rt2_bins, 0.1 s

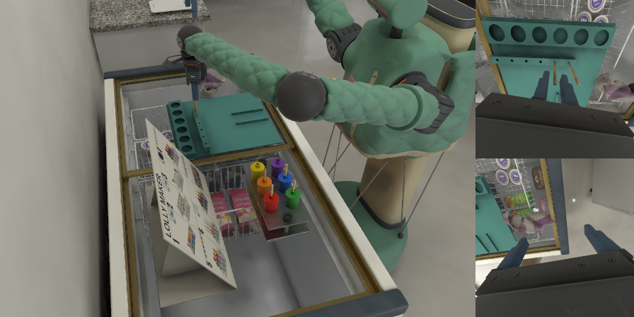R 631 -555 273, 0 0 -100, 0 -100 0, 110. L 726 -151 132, 0 0 -100, -25 -97 0, 22. Base. Camera 967 1026 906, -24 -70 -67, -95 32 0

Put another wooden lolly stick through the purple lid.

0 128 128 128 128 128 128 0 128 128 127 128 128 128 255 128 128 128
